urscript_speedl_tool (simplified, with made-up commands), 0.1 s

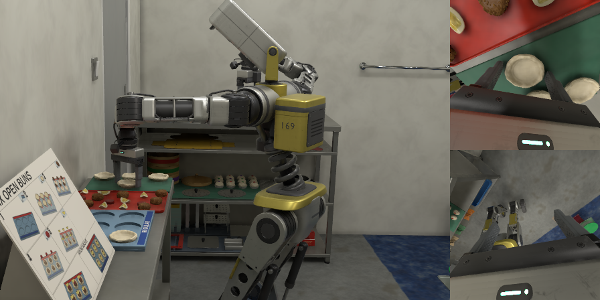R 98 294 2269, 0 100 0, 52 0 85, 110. L -320 542 1949, 0 100 0, -84 0 55, 85. Camera 1429, 1 21 98, 100 -3 0

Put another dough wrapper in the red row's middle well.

right: speedl(in_tool([0.000, 0.000, 0.000, 0.00, 0.00, 0.00]), a=5)
right: rq_move(0)
left: speedl(in_tool([0.000, 0.000, 0.000, 0.00, 0.00, 0.00]), a=5)
left: rq_move(99)
